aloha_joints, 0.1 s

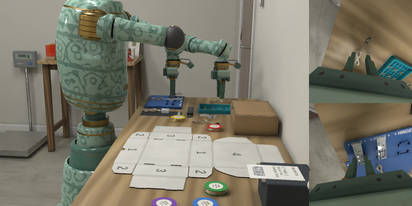R joints 91 -3 -104 96 -126 93 72, 356 81 860, -1 -1 -100, 1 -100 1, 22. L joints 79 9 -77 60 102 -107 -81, 579 58 856, 0 -1 -100, 28 -96 1, 30. Torso joints 302. Base. Camera 517 -1730 1252, -13 96 -24, 99 13 0
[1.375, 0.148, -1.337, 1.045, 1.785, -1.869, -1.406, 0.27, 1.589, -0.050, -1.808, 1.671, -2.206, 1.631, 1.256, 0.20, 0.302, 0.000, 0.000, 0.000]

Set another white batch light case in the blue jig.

[1.354, 0.163, -1.333, 1.053, 1.764, -1.844, -1.425, 0.27, 1.575, -0.050, -1.819, 1.665, -2.216, 1.618, 1.260, 0.13, 0.302, 0.000, 0.000, 0.000]
